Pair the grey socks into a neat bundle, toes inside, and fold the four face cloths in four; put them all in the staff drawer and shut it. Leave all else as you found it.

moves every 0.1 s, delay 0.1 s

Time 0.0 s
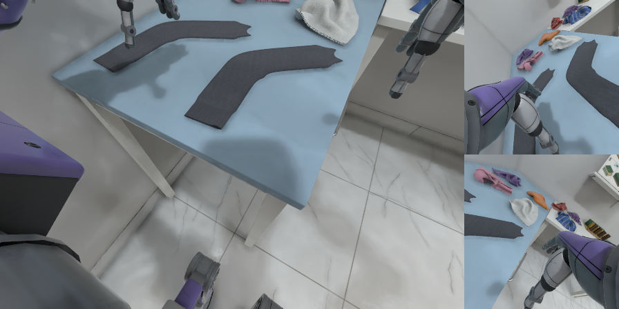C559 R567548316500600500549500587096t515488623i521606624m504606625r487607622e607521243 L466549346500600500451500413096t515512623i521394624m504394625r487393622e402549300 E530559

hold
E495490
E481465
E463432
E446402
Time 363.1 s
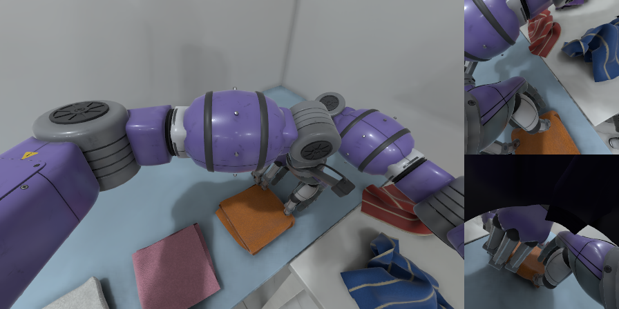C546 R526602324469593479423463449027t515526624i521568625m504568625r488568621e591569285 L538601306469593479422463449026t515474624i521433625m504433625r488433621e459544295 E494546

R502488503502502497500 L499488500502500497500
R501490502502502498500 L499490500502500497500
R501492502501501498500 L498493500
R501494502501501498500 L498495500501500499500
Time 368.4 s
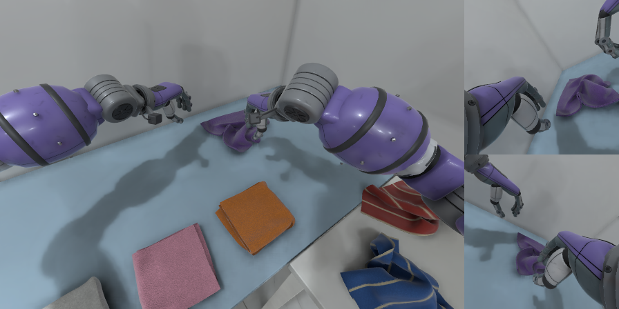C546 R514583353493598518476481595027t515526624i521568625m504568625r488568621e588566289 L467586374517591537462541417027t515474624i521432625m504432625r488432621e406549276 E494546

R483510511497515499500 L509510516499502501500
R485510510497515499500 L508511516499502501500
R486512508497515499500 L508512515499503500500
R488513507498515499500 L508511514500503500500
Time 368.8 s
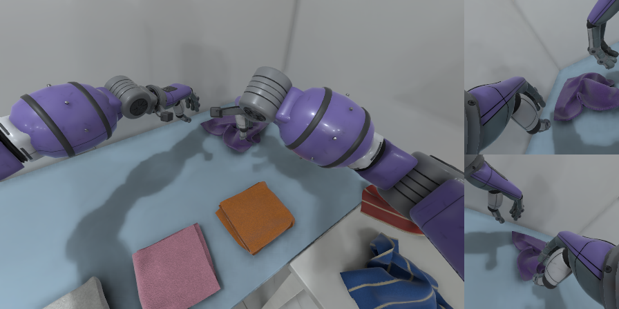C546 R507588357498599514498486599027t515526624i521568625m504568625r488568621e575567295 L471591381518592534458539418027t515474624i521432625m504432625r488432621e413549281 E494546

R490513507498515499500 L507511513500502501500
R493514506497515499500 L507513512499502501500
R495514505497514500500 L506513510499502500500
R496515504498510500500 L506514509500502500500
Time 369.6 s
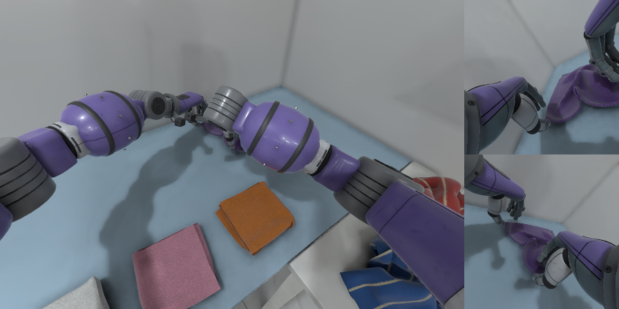C546 R504602360502600508525491596027t515526624i521568625m504568625r488568621e561572295 L476603390519593532455538419027t515474624i521432625m504432625r488432621e428555287 E494546

R501519501 L502516505
R501515501 L502512503
R501511500 L501509502
L500504501
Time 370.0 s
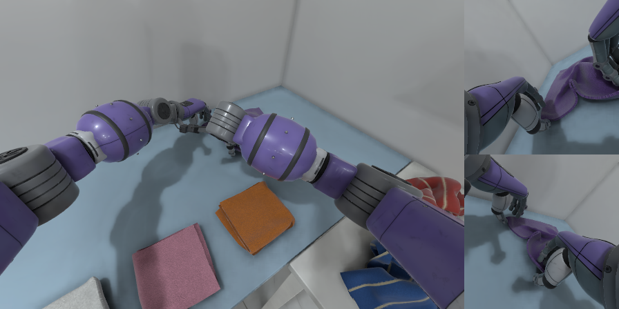C546 R504609361502600509525491596027t515526624i521568625m504568625r488568621e562574294 L476609391519593533455538419027t515474624i521432625m504432625r488432621e433558288 E494546

R501501501
hold
R500500500
Rt500502500i500498500m500497500r500498500
R500500500500500499500t500504500i500496500m500495500r500495500 L498499497
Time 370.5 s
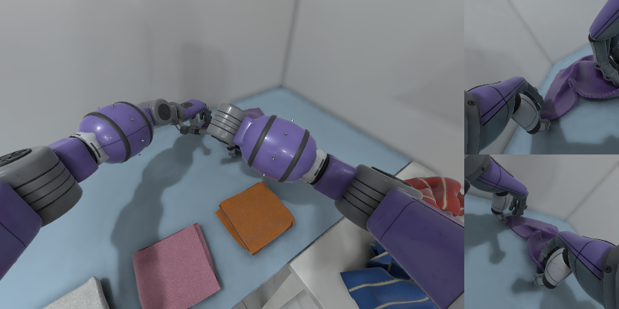C546 R504609361502600509525491596026t515526624i521567625m504568625r488568621e562574294 L476609391519593533455538419027t515474624i521432625m504432625r488432621e433559288 E494546

R500501500i500496500m500495500 L496499494e488495498
Rt500504500i500496500m500495500r500495500 L495499493
Rt500503500i500496500m500495500r500495500 L496499493
Rt500503500i500496500m500495500r500495500 L498500495
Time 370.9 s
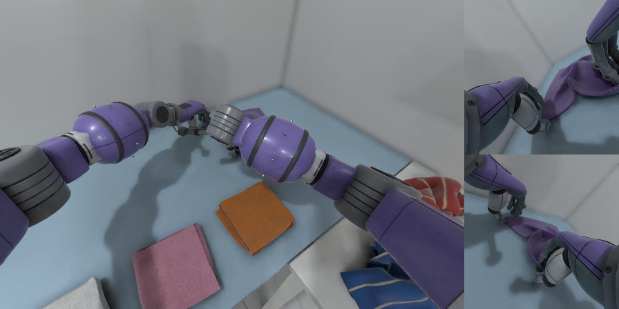C546 R504610361503600509525491596016t515531624i521563625m504561625r488562621e562574294 L475609389519593533455538419027t515474624i521432625m504432625r488432621e428557287 E494546

Rt500503500i500495500m500495500r500495500
Rt500503500i500495500m500495500r500495500
Rt499504500i500495500m500495500r500495500
Ri500495500m500495500r500495500
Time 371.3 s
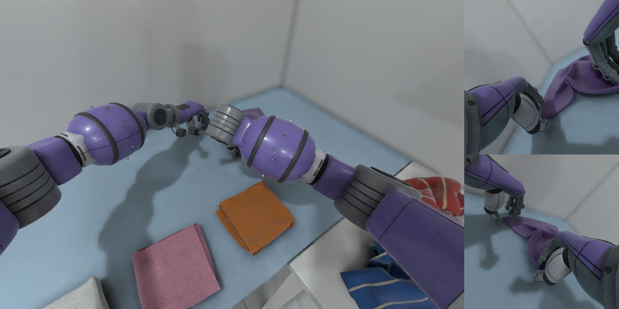C546 R504610361503600509525491596007t516534624i521557625m504555626r488556622e562574294 L474609388519593533455538419027t515474624i521432625m504432625r488432621e427557286 E494546

Rt500504500i500495500m500494500r500495500
R499500500t500504500i500494499m500494499r500495500
Rt500505500i500494499m500495499r500495500
Rt500504500i500494499
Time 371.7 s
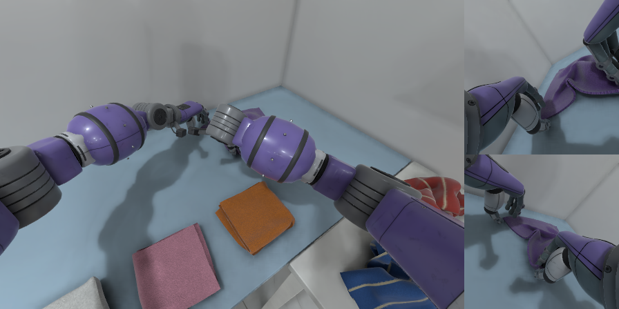C546 R504610361503600509525491596002t515535625i521553626m504551626r487550622e561574294 L474609388519593533455538419027t515474624i521432625m504432625r488432621e427557286 E494546

Rt501509498m500496498
Rt502523492i499488495m501491496
Rt504534485i498482492m501487494
Rt504537482i497480490m501486493
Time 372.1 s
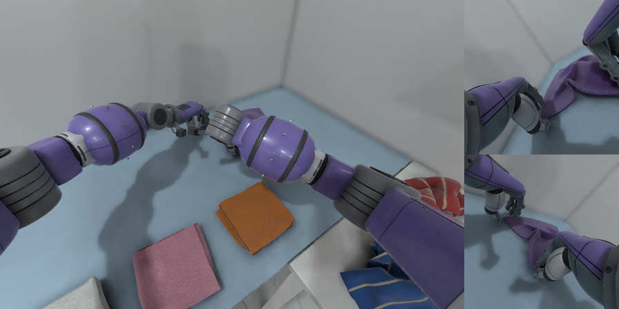C546 R504610361503600509525491596000t515536626i522551626m504551627r488547622e561574294 L475609388519593533455538419027t515474624i521432625m504432625r488432621e427557286 E494546

hold
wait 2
L500500500498500501500t500505500i500496500m500496500r500496500
L501499501497500502500
L502499502495500503500
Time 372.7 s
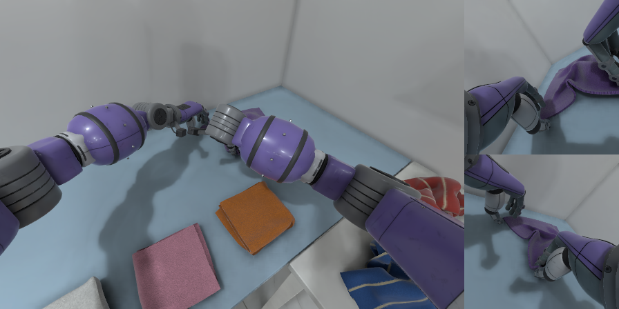C546 R504610361503600509525491596000t515536625i522551626m505551627r488547622e561574294 L475609388518593531454536419031t515476624i521430625m504430625r488430621e428556287 E494546

L502500502493500505500
L504499503492500505500r500499500
L503499503491500506500
L503498503491500506500
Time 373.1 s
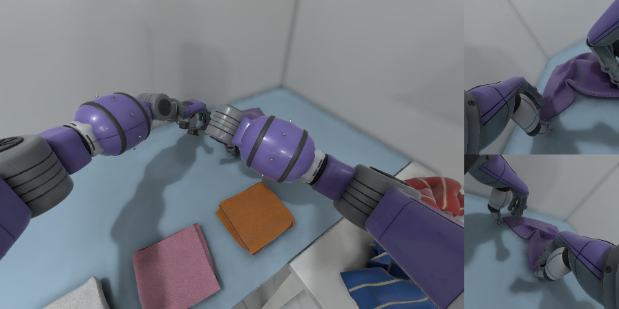C546 R504610361503600509525491596000t515536625i522551626m505551627r488547622e561574294 L476609388512597521452524416036t515479624i521428625m504428625r488427621e435553291 E494546

L503498502492500505500
L502499501494500503500
L502499501496500502500
L501500501498500502500
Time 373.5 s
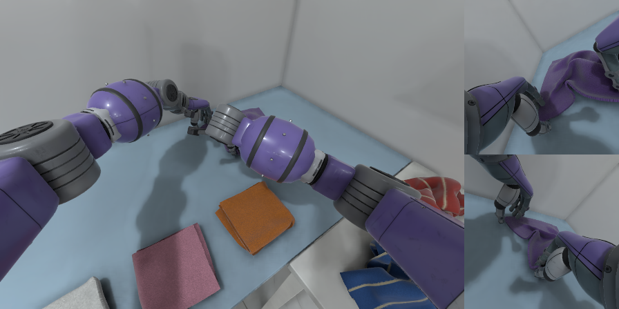C546 R504610361503600509525491596000t515536625i522551626m505551627r488547622e561574294 L476608389506599510451512414036t515479624i521428625m504428625r488427621e444550293 E494546

hold
hold
hold
L500501500
L500503500
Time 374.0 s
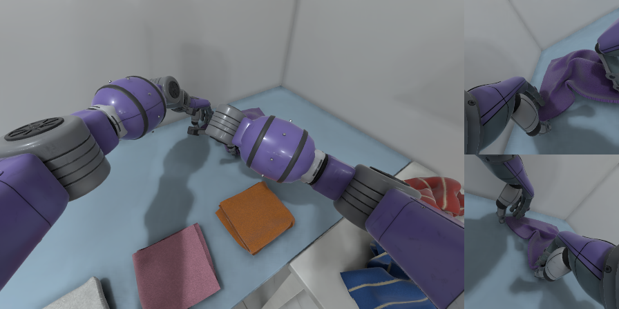C546 R504610361503600509525491596000t515536625i522551626m505551627r488547622e561574294 L476608389505599509451510414036t515479624i521428625m504428625r488427621e446550294 E494546

L500505500
L500506500
L500506500
L500505500
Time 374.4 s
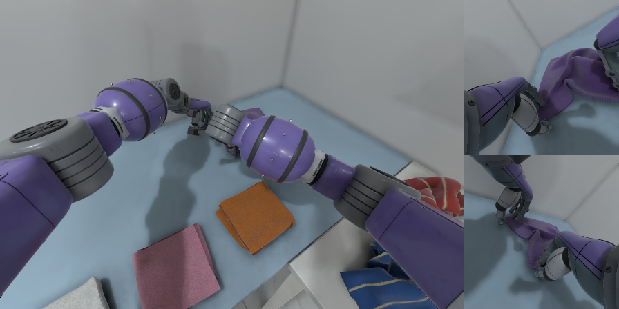C546 R504610361503600509525491596000t515536625i522551626m505551627r488547622e561574294 L476611389505599509451510414036t515479624i521428625m504428625r488427621e447551294 E494546

L500504500
L500500500
hold
hold
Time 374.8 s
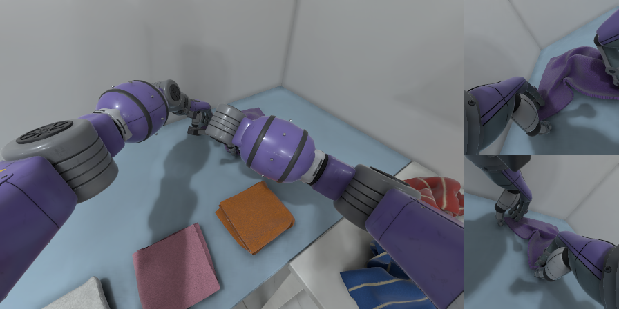C546 R504610361503600509525491596000t515536625i522551626m505551627r488547622e561574294 L476611389505599509451510414036t515479624i521428625m504428625r488427621e447551294 E494546

hold
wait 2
Lt500495500i500505500m500505500r500505500
hold
Lm500505500r500505500
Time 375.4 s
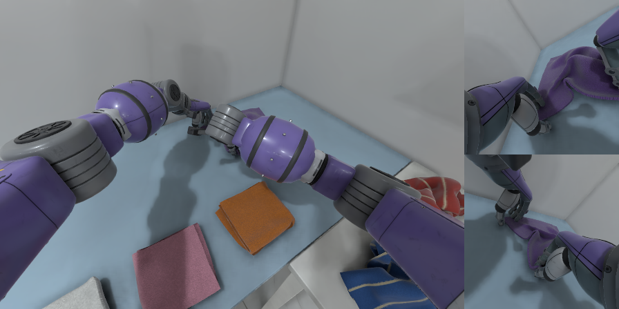C546 R504610361503600509525491596000t515536625i522551626m505551627r488547622e561574294 L476611389505599509451510414029t515475624i521431625m504431625r488431621e447551294 E494546

Lt500496500i500505500m500505500r500505500
Lt500496500m500505500r500505500
Li500505500m500505500r500505500
Lt500496500i500505500m500505500r500505500
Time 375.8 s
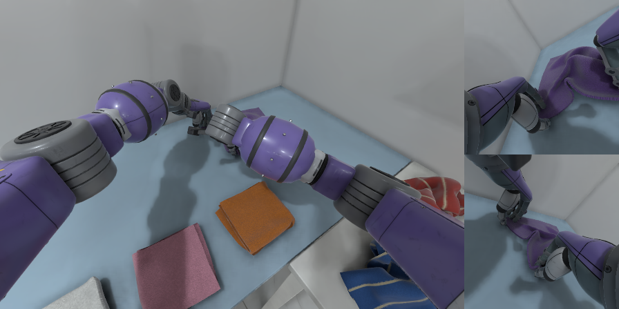C546 R504610361503600509525491596000t515536625i522551626m505551627r488547622e561574294 L476611389505599509451510414019t515471624i521437625m504437625r488437621e447551294 E494546

Lt500496500i500505500m500505500r500505500
L499501500t500496500i500505500m500505500r500505500
L500502500t500496500i500505500m500505500r500505500
L500504500t500496500i500505500m500506500r500505500
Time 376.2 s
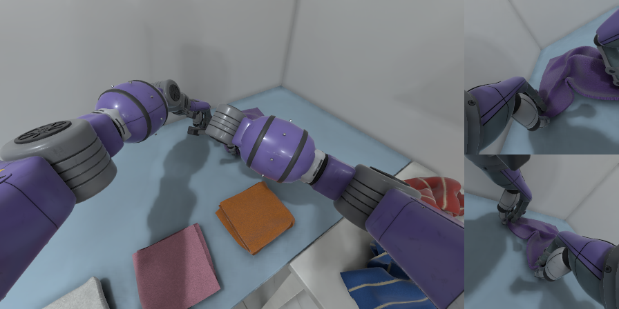C546 R504610361503600509525491596000t515536625i522551626m505551627r488547622e561574294 L476611389505599509451510413009t515467624i521443626m504443626r488443622e448551294 E494546

L500504500t500496500i500506500m500506500r500505500
Lt500495500i500506500m500505500r500505500
Lt500494500i500507499m500505500r500505500
Lt500493500i500507498m500505500r500505500
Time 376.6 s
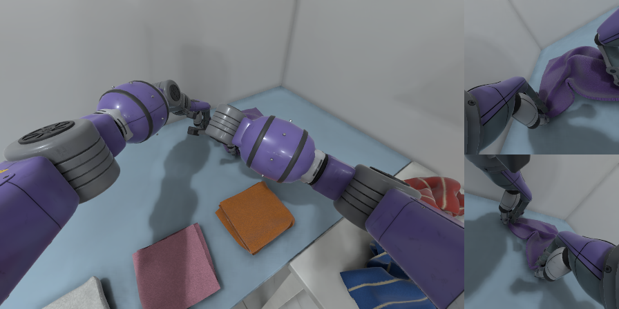C546 R504610361503600509525491596000t515536625i522551626m505551627r488547622e561574294 L476611389505599510451511414002t515465625i521447626m504449626r488449622e448551294 E494546

Lt500495499i500505499m500501500r500504500
Lt501482494i499512495m500505497
Lt503470487i498519492m501509495
L499504499t504462482i497522489m501512494
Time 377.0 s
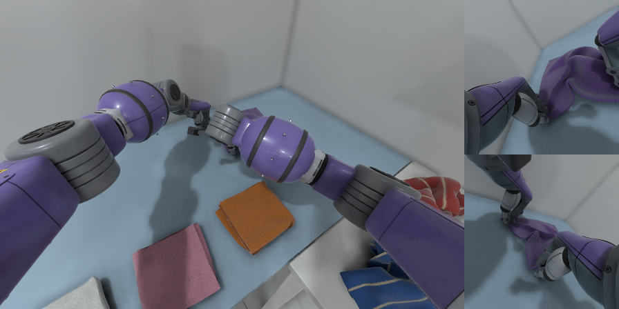C546 R504610361503600509525491596000t515536625i522551626m505551627r488547622e561574294 L477611389505599510451511414000t515465626i521450626m504451626r488453622e448551294 E494546

hold
Lt505463482i498522489
hold
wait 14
R500496500 L499500499500500500500
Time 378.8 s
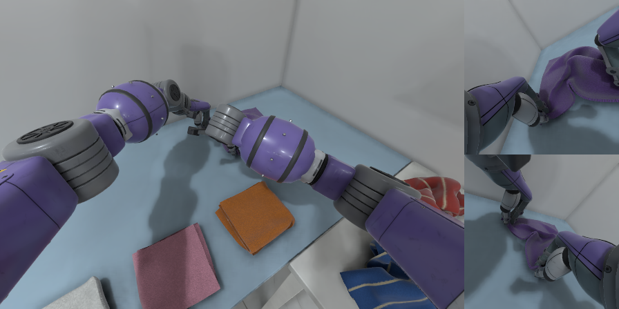C546 R504610361503600509525491596000t515536625i522551626m505551627r488547622e561574294 L476611389505599510451511414000t515463625i522449626m505451626r488453622e448551294 E494546

R501492500501499500500 L499496498501499499500
R502486501503498499500 L499489498502498499500
R502482500503497499500 L498482497502498498500
R502478500504497500500 L498477496503497498500
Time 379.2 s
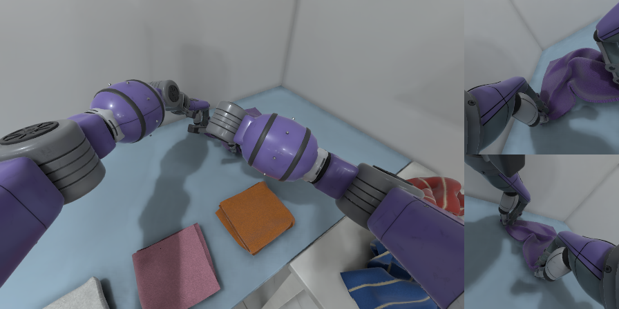C546 R504605361503599512523488597000t515536625i522551626m505551627r488547622e563572295 L476608389506599512453513413000t515463625i522449626m505451626r488453622e439550292 E494546

R503477500504497499500 L497475495504496498500i496522489
R504476501504496499500 L497475495504496498500
R504475501504495500500 L496475494503496498500
R505476501504495500500e512489503 L495476493503496498500e478484494
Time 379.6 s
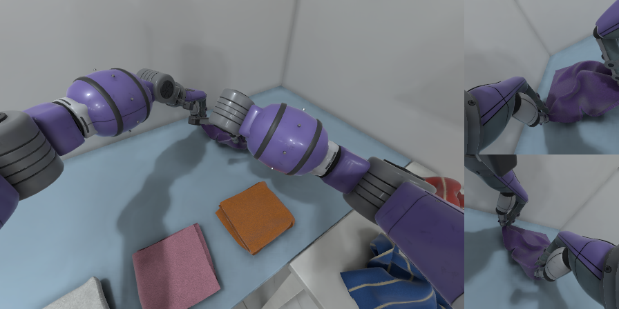C546 R506595361503598518517482597000t515536625i522551626m505551627r488547622e567569296 L475597387508598518458519411000t515463625i522449626m505451626r488453622e428544290 E494546

R506477502504495499500 L494475493504495498500
R505478502503495499500 L493476492504495498500
R506478502503495500500 L493476492503495498500
R506477503504495500500 L493476492503495498500
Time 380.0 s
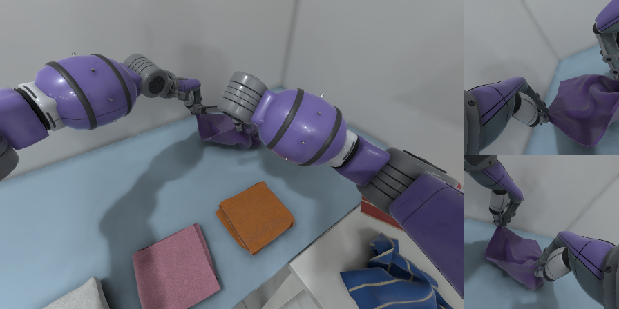C546 R508585362502597523510476597000t516537625i522551626m505551627r488547622e572565297 L472586384509597524465525410000t515463625i522450626m505450626r488453622e419538287 E494546

R506477503504495500500 L493476492504495499500
R506477503504495500500 L492476492504495499500
R506478503504495499500 L493476492503496498500
R506477503504495500500e510488501 L493476492503496498500e487489493
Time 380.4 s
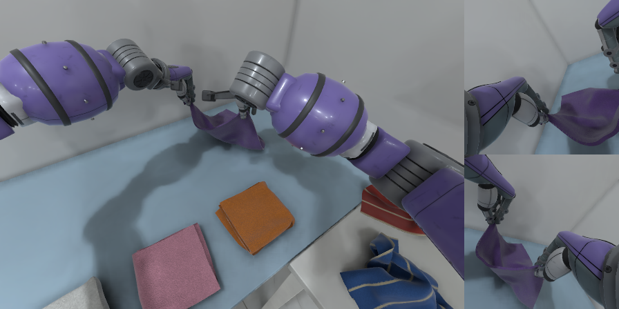C546 R511575364500596530502470595000t516537625i522551626m505551627r488547622e576562297 L469576380509595530473531409000t514463625i522450626m505450626r488453622e412535283 E494546

R506476503504496500500 L494476492503495499500
R506477503503496500500 L494476492503495500500
R505477504503495500500 L494476492503496500500
R505476504503495501500 L494476492502496500500
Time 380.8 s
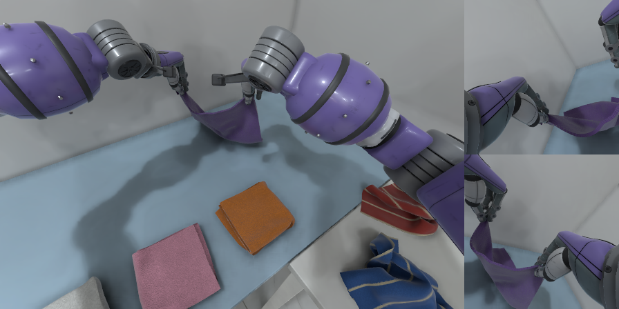C546 R513564365498594535496465594000t516537625i522551626m505550627r488547622e579557298 L466565377508593535480536409000t514463625i522450626m505450626r488453622e408531280 E494546

R505475504503495501500 L494476491502496499500
R505477505503495500500 L495476491503496499500i497516492
R505476506504495500500 L495476491503495500500
R505476505503496501500e507487501 L495477492502495500500t505469484e495488495
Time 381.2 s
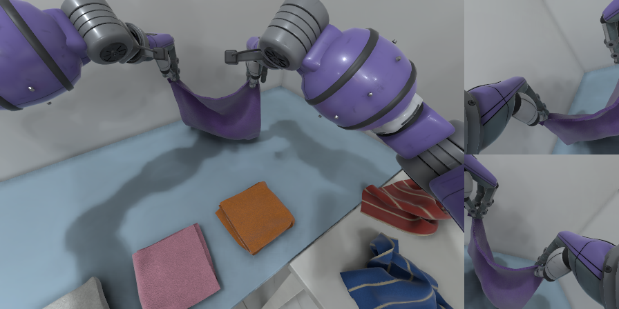C546 R515554368495592539489461591000t516537625i522551626m505550627r488547622e582553298 L464554373506592540486540410000t514459624i522454624m505449627r488453622e405528277 E494546

R505476505503496501500 L495476492502496500500e495486494
R505476506503495500500 L495476491502496500500
R504476507503495500500 L495476491503496500500
R503480506503496501500 L495481491502496500500
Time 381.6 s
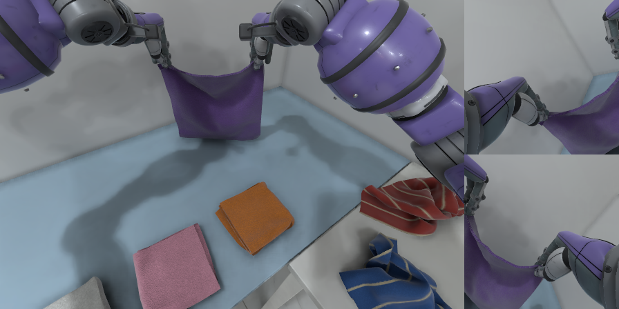C546 R517544370492590542483457589000t516537625i522551626m505550627r488547622e584548298 L461545370503590543492543410000t514459624i521454624m505449627r488453622e403524275 E494546

R504481505503497501500 L496481493502497499500
R503486503502497500500 L497486495502498500500
R502490502501498500500 L498491496501498500500
R501495502 L499495498
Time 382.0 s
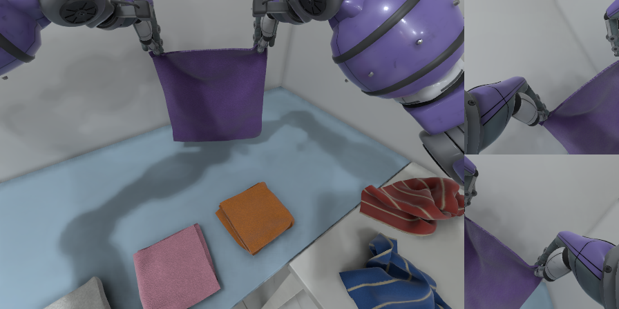C546 R518537372489589545479454586000t516537625i522552626m505550627r488547622e585545299 L460538367502589546496546412000t514459624i521454624m505449627r488453622e402522274 E494546

hold
hold
hold
hold
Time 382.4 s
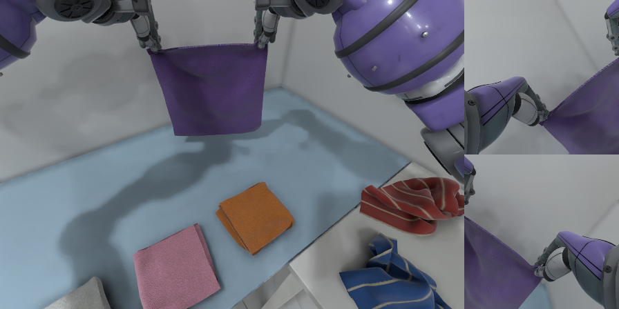C546 R518536373489588545479453586000t516537625i522552626m505550627r488547622e585545299 L460537367502589546497546411000t514459624i521454624m505449627r488453622e402522274 E494546

hold
hold
hold
hold
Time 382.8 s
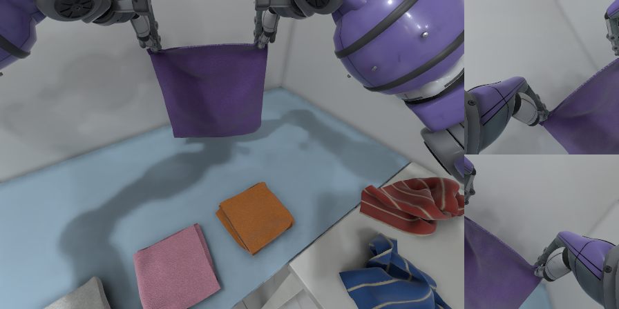C546 R518536373489588545479453586000t516537625i522552626m505550627r488547622e585545299 L460537367502589546497546411000t514459624i521454624m505449627r488453622e402522274 E494546

hold
hold
hold
hold
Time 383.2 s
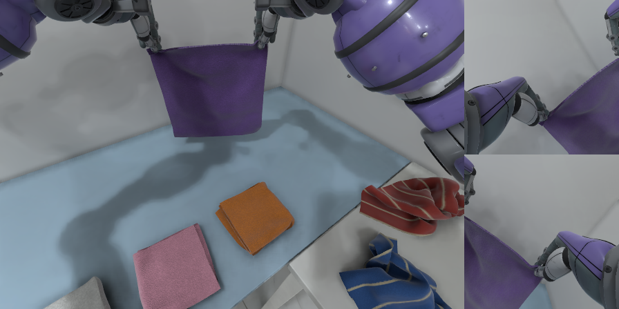C546 R518536373489588545479453586000t516537625i522552626m505550627r488547622e585545299 L460537367502589546497546411000t514459624i521454624m505449627r488453622e402522274 E494546

hold
hold
hold
hold
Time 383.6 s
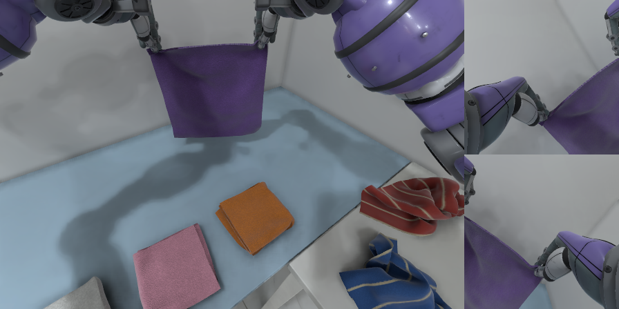C546 R518536373489588545479453586000t516537625i522552626m505550627r488547622e585545299 L460537367502589546497546411000t514459624i521454624m505449627r488453622e402522274 E494546

hold
hold
hold
hold
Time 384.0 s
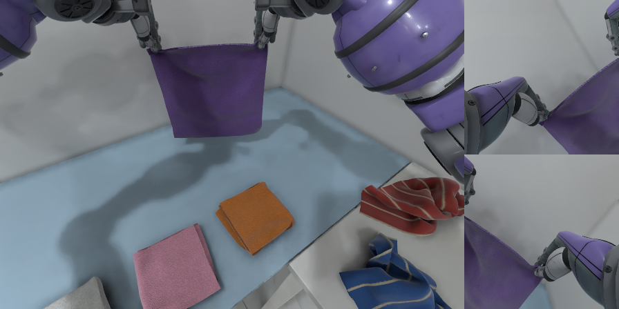C546 R518536373489588545479453586000t516537625i522552626m505550627r488547622e585545299 L460537367502589546497546411000t514459624i521454624m505449627r488453622e402522274 E494546

hold
B500500501
B498500509
B494500523
B491500538
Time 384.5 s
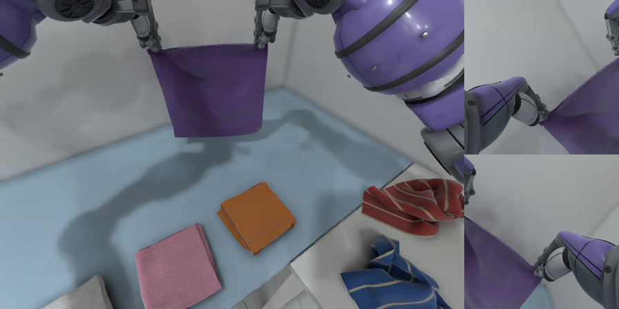C546 R518536373489589545479453586000t516537625i522552626m505550627r488547622e584545298 L460537367502589546497546411000t514459624i521454624m505449627r488453622e402522273 E494546

B488501551
B486501560
B484500568
B483500572
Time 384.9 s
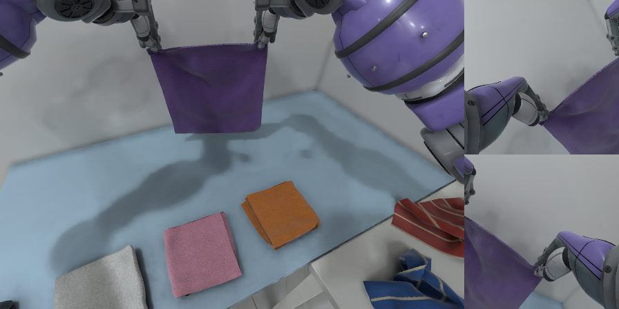C546 R518536373489589545479454586000t516537625i522552626m505550627r488547622e585545298 L460537367502589546497546411000t514459624i521454624m505449627r488453622e402522274 E494546

Rt503535483 B482500572
B484500568
B486500559
B488500550
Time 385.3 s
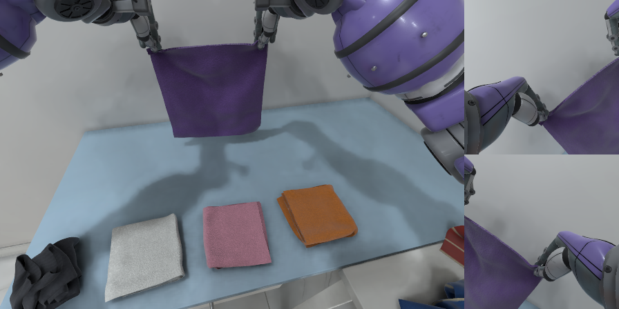C546 R518536373489588545479453586000t517537625i522552626m505550627r488547622e585545299 L460537367502589546497546412000t514459624i521455624m505449627r488453622e402522274 E494546

B491501537
B495501522
hold
hold
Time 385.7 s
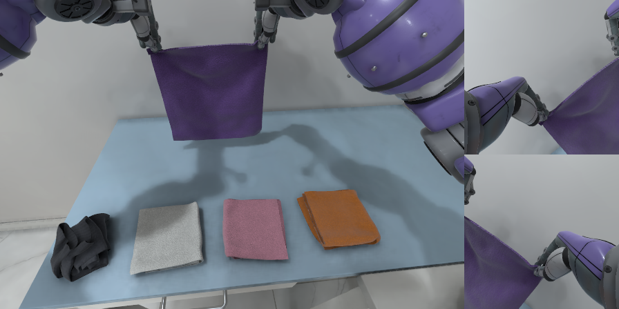C546 R518536373489588545479453586000t517538625i522552626m505550627r488547622e585545299 L460537367502589546497546412000t514459624i521455624m505449627r488453622e402522274 E494546

hold
hold
hold
hold
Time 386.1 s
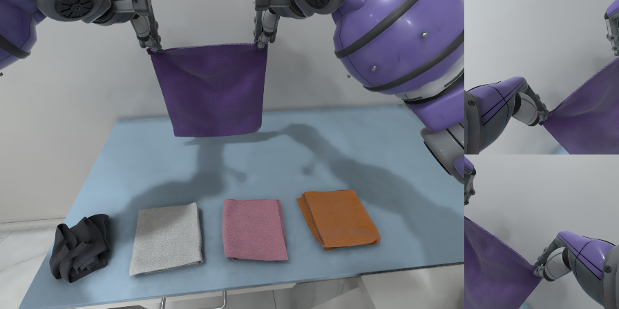C546 R518536373489588545479453586000t517538625i522552626m505550627r488547622e585545299 L460537367502589546497546411000t514459624i521455624m505449627r488453622e402522274 E494546

hold
R500504503 L500503502
R500508505499500500500 L499507505499500500500
R500512506498500499500 L499511507
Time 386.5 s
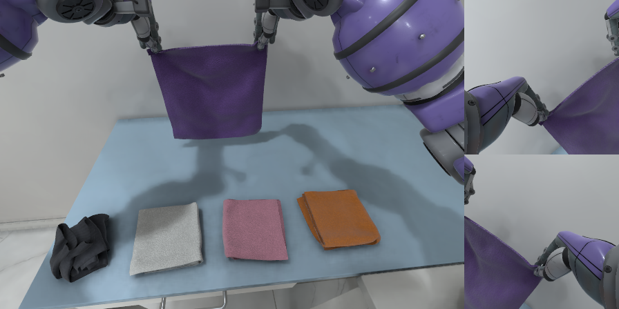C546 R518537374489589545479454586000t517538625i522552626m505550627r488547622e584546299 L460538368502589546497546411000t514459624i521455624m505449627r488453622e402522274 E494546

R500515506498500499500 L498514507498500500500
R500517506498500500500 L498516506498500500500
R500518504498500500500 L499517503498500500500
R501517499498500499500 L500516499498500500500
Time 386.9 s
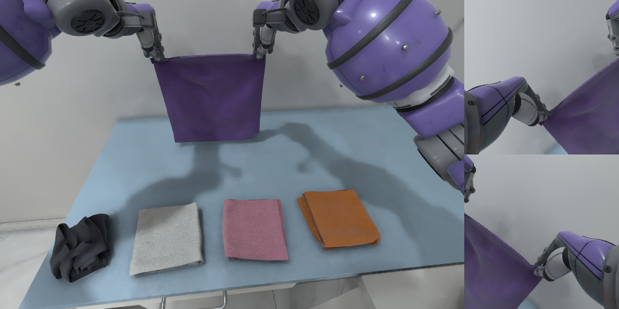C546 R518544376489590542479457588000t517538625i522552626m505550627r488547622e584549298 L459545370502590543496543410000t514459624i521455624m505449627r488453622e403525275 E494546

R501515494497500499500 L500515494497500500500
R501513487497500499500 L501513487497500500500
R502512481497500499500 L501512482497500500500
R502511479 L501511479e492500492
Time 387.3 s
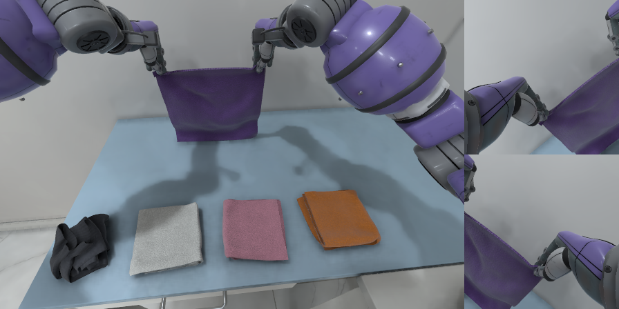C546 R519551371491592539478460589000t517538625i522552626m505550627r488547622e586552296 L459551365502592540496540408000t514459624i521455624m505449627r488453622e401528274 E494546

R502511478498500500500 L502511478498500501500
R502510480497500499500 L502510480497500501500
R502510481496500499500e509501494 L502511481496500500500
R502511482496500499500 L501510481496500500500
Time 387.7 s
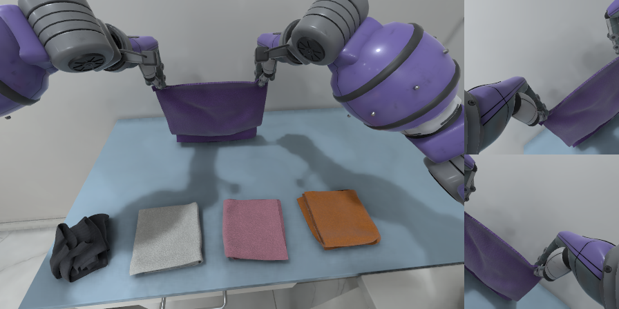C546 R520555362492593535478464591000t517538625i522552626m505550627r488547622e590554293 L460555356501593536496536407000t514459624i521455624m505449627r488453622e398528270 E494546

R502510481497500499500 L502510481497500500500
R502511481497500499500 L502511482497500500500
R502510482496500499500 L502510482496500500500
R501511483 L501511482496500500500
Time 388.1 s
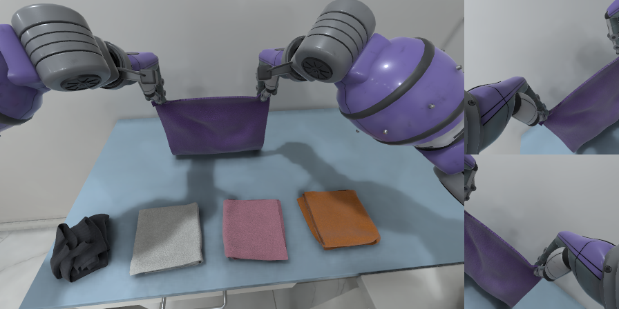C546 R521560354493595531478468592000t517538625i522552626m505550627r488547622e593556291 L461560348502595532496532405000t514459624i521455624m505449627r488453622e396530268 E494546

R501512483497500500500 L501512483497500500500
R502512482496500499500 L501512483497500501500
R502512482 L502512483497500501500
R501513483497499499500 L502513483497500500500
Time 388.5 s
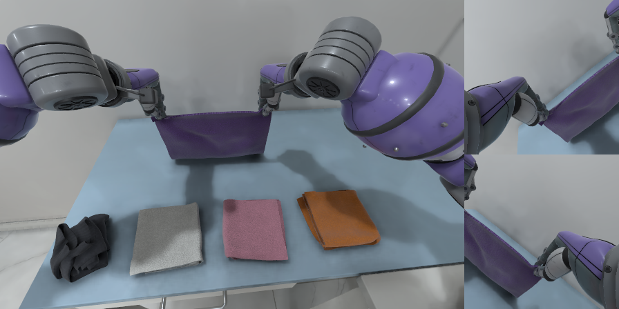C546 R521565346494596527477472593000t517538625i522552626m505550627r488547622e596558288 L462565340501596528496528404000t514459624i521455624m505449627r488453622e394531266 E494546

R501513484497500499500 L501513483497500500500e496501495
R502513484497500499500 L501513484497500500500
R502514484496500499500 L502514484497500500500
R501514485496500500500e506502494 L502514485497500500500
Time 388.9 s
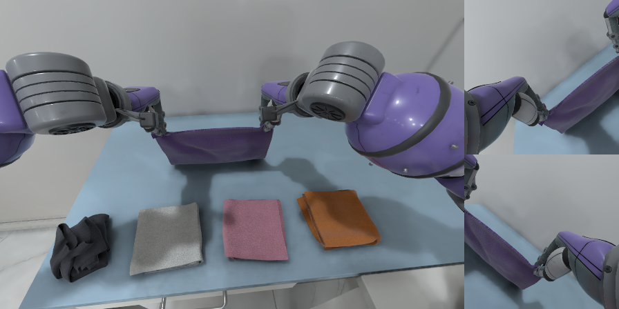C546 R522571339495597523477477594000t517538625i522552626m505550627r488547622e598560286 L463571332501597524496524403000t514459624i521455624m505449627r488453622e393533264 E494546

R501515485497500500500 L501514486496500500500
R502515485497500499500 L501515485496500500500
R501516486496500499500 L501516485496500501500
R501516487497500499500 L501517486497500501500
